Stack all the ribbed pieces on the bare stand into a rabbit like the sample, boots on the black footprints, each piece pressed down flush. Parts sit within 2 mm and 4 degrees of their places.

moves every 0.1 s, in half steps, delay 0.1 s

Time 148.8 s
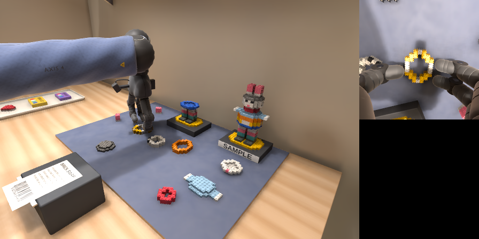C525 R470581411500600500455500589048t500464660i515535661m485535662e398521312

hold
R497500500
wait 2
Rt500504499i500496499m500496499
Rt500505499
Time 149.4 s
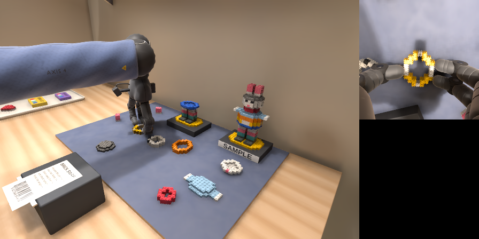C525 R470583411500600500455500589048t500464660i515535661m485535662e399522311

Ri500496499
Rt500499500i500501500m500501500
Rt500501499i500499499m500499499
R497490500
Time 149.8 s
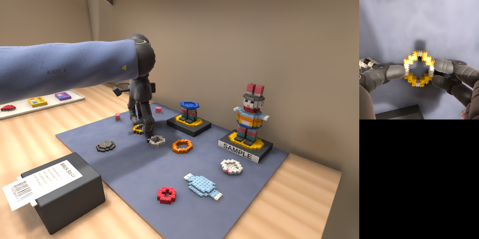C525 R470583411500600500455500589045t500466659i515533661m485533661e399522311

R500480500500504500500t500502499i500499499m500499499
R514464504500518500500t500504499i500496499m500496499
R529450507500532500500t500504499m500496499
R542440510499544498500t500503500i500497500m500497500
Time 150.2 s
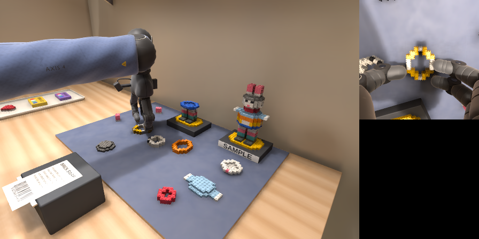C525 R474576412500600500466499594038t500469658i515530660m485530660e398520315

R531458506499532498500t500501500i500499500m500499500
Rt500499501i500500501
R497496500500502500500t500499500i500499500m500499500
Rt500503499i500497499m500497499
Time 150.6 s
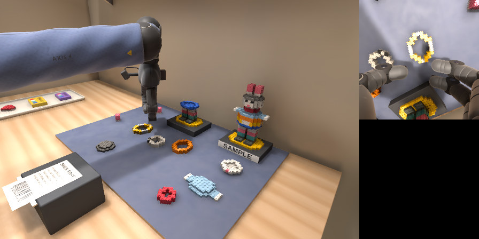C525 R478571412499600500480500598037t500470658i515529660m485529660e399519317

Rt500500501i500499500m500500501
Rt500502500i500499500m500499500
R492502499500494500500t500499500i500501500m500501500
R482510497500484500500t500497501i500504501m500503501
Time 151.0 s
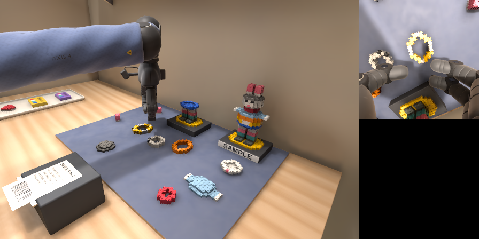C525 R478571413500600500480500598034t500471658i515528660m485528660e399519317

R475514495500476500500t500493502i500507502m500507502
R472516495500472500500t500493502i500507502
R472518495500474500500
R473518496500476500500t500498500m500502500
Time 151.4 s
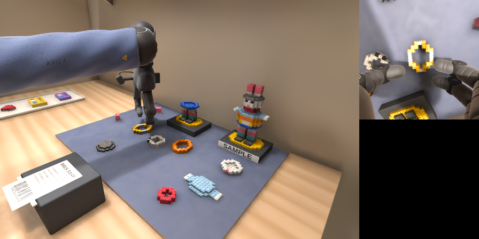C525 R472576412500600500461500592048t500464660i515535662m485534662e396520315

R482510497500484500500
hold
R497498500500498500500
hold
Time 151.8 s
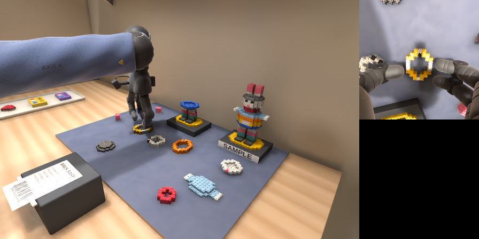C525 R470577411500600500454500589049t500464660i515535662m485535662e396521314

hold
R500504500
R500518500
R499524498
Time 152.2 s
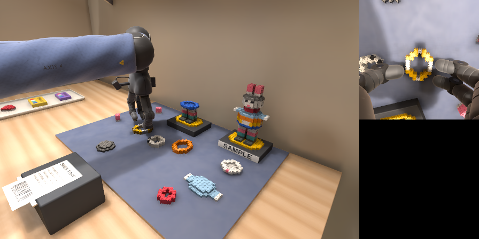C525 R470579411500600500454500589049t500464660i515535662m485535662e397521313

R497522500
R497512500502500499500
R497502500
hold
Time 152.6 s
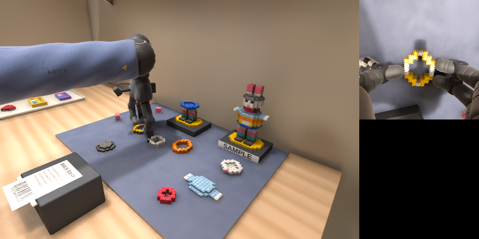C525 R470583411500600500454500589049t500464660i515535662m485535662e399522311

hold
Rt500502499i500499499m500499499
Rt500505499i500495499m500495499
Ri500495499
Rt500498500m500501500
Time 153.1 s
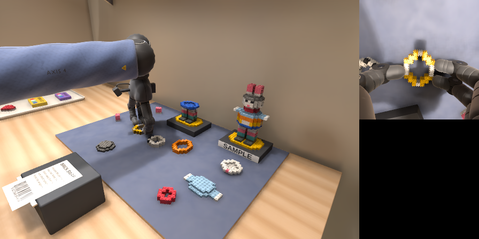C525 R470583411500600500454500589044t500466659i515533661m485533661e399522311

Rt500500499i500501500m500501500
Rt500502499i500501500m500500499
Rt500503498i500499498m500498498
R497492500
R497484500t500504499i500496499m500496499
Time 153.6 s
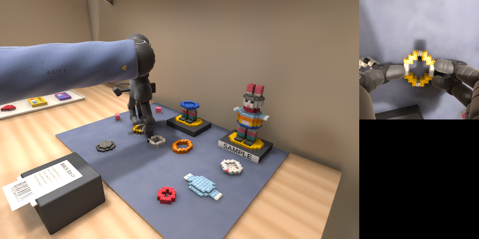C525 R470582411500600500454500589044t500466658i515532660m485533659e399522311

R510470502500512500500
R525454505500528500500t500504499i500496499
R540440508500544500500t500505498i500495499m500496499
R549432509499552498500t500506498
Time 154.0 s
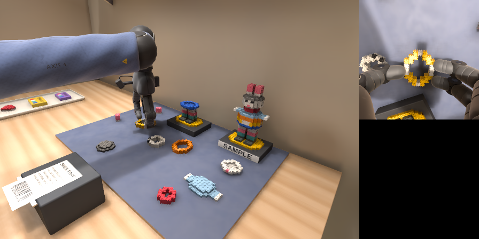C525 R476574412500600501472499596043t500466659i515532660m485532660e398520315

R559430511499560498500
R563432513499564498500t500507498i500494498m500495499
R568438514499564498500
R572448518500562497500t500508497i500493498m500493498
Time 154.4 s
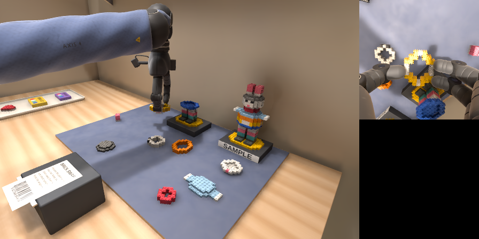C525 R489560415499600500517500598043t500466659i515532660m485532660e407515321

R576466520500560497500
R578482519502558499500
R569498518502552499500
R557506515502544499500
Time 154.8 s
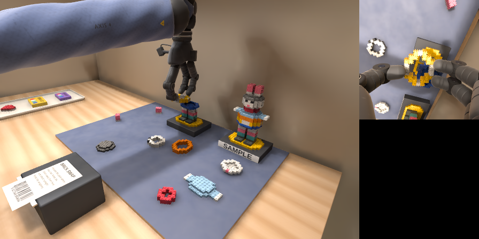C525 R506556419499600500557501582043t500466659i515532660m485532660e421508323

R533508509500528497500
R513502503500512497500
hold
hold
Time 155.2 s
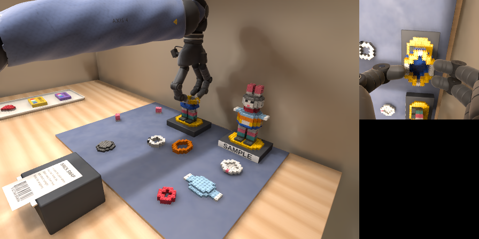C525 R511558421500600500567500574043t500466659i515532660m485532660e426505324

R494502499503498497500
R494506499506500498500
R496508498506500498500
R496508498
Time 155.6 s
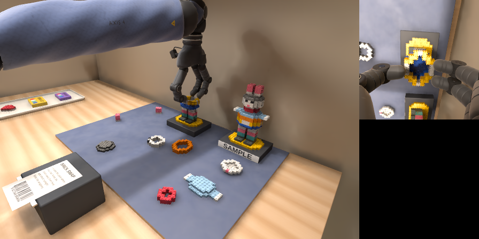C525 R511559421501600503567497574043t500466659i515532660m485532660e424507322

R496506498
R496504501
R496508501
R494514499
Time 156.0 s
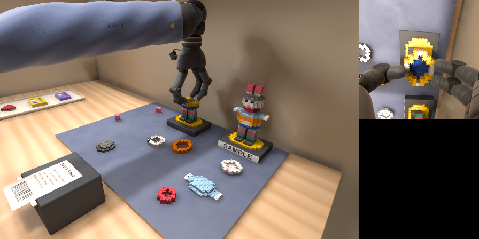C525 R511560421501600503567497574043t500466659i515532660m485532660e424507322

R496520498
R495524497
hold
hold
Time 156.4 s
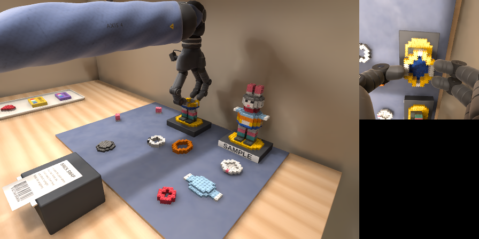C525 R511561421502600504567496574044t500466658i515532659m485532659e424507321

R496508498t500507499i500494499m500494499
R497496500t500502500i500498500m500498500
R497486500t500499500i500501500m500501500
R496476498498504501500t500498500i500503501m500503502
R497468487500518500500t500498500
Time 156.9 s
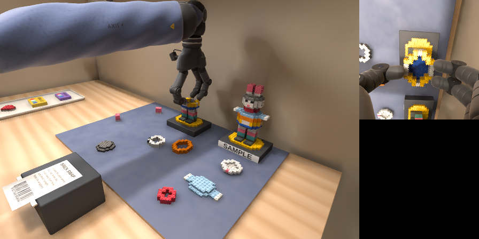C525 R511560421501600503567497574044t500465658i515532660m485532659e424507322

R498470473500532500500t500498501m500502501
R497478459498546501500i500501501
R496486451498556501500m500501500
R491500445498560501500t500500501
